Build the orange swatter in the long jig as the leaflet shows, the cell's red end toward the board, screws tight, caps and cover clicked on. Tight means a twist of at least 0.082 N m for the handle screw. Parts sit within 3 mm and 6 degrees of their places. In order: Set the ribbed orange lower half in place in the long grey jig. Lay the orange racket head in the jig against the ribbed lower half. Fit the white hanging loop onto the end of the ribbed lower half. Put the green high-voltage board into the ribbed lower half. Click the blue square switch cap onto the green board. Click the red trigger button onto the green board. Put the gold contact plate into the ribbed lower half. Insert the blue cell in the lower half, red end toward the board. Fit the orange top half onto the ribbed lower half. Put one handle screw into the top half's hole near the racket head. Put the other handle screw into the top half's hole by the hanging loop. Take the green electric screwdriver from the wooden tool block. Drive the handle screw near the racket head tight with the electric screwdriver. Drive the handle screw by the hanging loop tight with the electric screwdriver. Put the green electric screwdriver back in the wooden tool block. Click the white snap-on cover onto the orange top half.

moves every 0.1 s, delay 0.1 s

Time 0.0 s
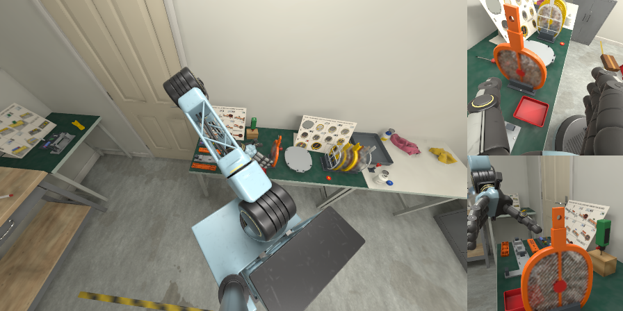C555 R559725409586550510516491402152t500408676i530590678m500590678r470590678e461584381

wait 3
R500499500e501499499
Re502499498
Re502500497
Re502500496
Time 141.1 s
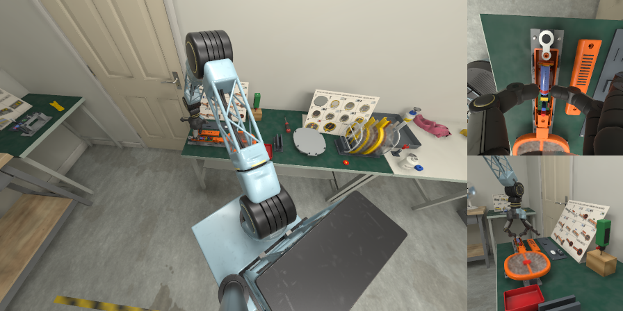C555 R445710441499600498512502599018t500478658i530620661m500519660r470624657e487554378

Rt500500501m500501501
Rt500492509i500499501m500508508r500495504
Rt500473519i500486510m500530518r500486511
Rt500447519i500478515m500547518r500478515
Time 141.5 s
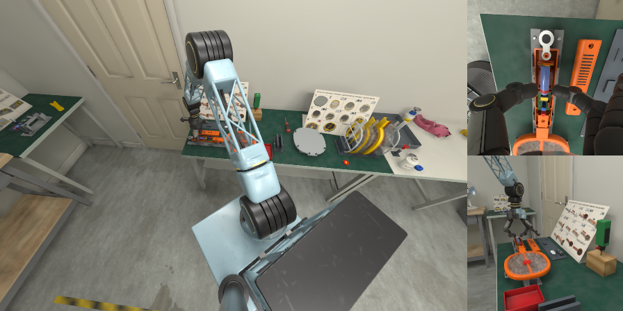C555 R445710441499600498512502599028t500474663i530622660m500525666r470621660e487554378

Rt500442509i500473515m500554509r500474515
Rt500458501i500480510r500479511
hold
Rt500489497m500511498r500495502
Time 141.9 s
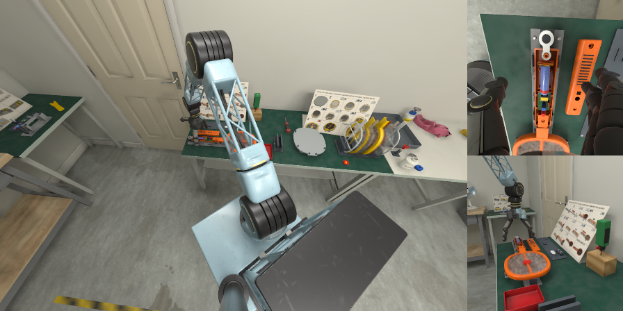C555 R445710441499600498512502599145t500414678i530593677m500582680r470593677e487554378

hold
R500500501t500498499i500497501m500500499r500498500
R502501506t500504500i500494501m500493500r500495500
R504502512t500508500i500491500m500490500r500492500
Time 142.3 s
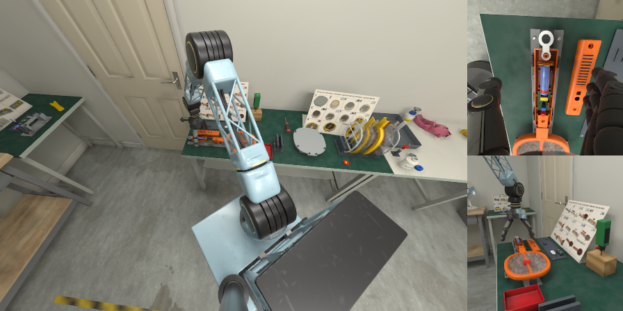C555 R445710441499600498512502599152t500409676i530589678m500587679r470589678e487554378

R507501518t500510499i500490499m500490499r500490499
R508499521501499499500t500510499i500490499m500490499r500490499
R508496522t500508500i500491500m500490500r500490500e508506508
R507494521t500507500i500490500m500490500r500490500e509505507
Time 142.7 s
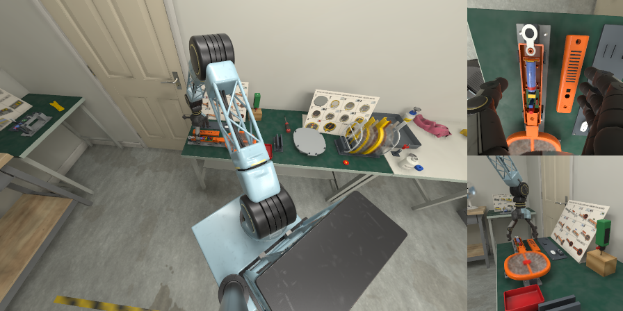C555 R447710448500600498511502599130t500421676i530576678m500574678r470576678e488557381

R506495514t500507499i500490500m500490500r500490500
R502497506t500507499i500489500m500489500r500489500
R500499500501500500500t500508499i500489500m500489500r500489500
R500500500t500508500i500489500m500489500r500489500
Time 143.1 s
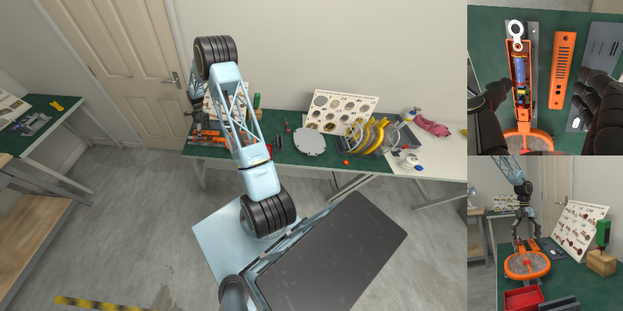C555 R449709453500600499511501599108t500429676i530563678m500561678r470563678e491558383

Rt500509500i500489500m500489500r500489500
R500500500t500510500i500489500m500489500r500489500
Rt500510500i500489500m500489500r500489500
Rt500510500i500488500m500488500r500489500
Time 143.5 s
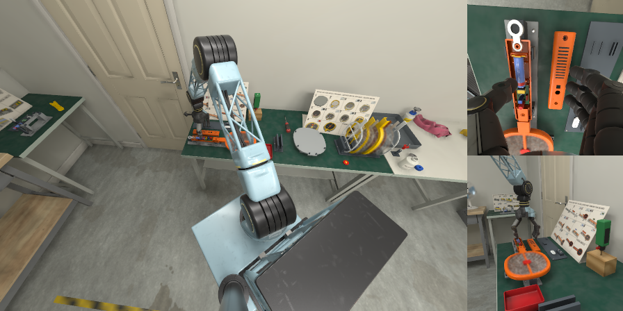C555 R449709453500600499511501599085t500439676i530549678m500547678r470549678e490558383

Rt500510500i500489500m500495500r500489500
Rt500510500i500495500m500495500r500495500
Rt500511500i500497500r500496500
Rt500511500
